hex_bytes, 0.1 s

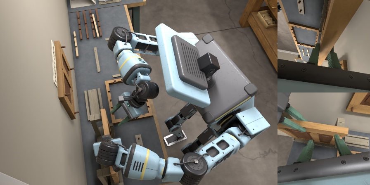R -94 1032 445, -62 74 -25, -52 -16 84, 56. L -133 1078 350, -11 86 49, -98 0 -21, 22. Base. Camera 1374, 0 87 48, 100 0 0

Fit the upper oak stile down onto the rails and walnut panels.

8008008008008008007DF81080081D800800800FFF800800800
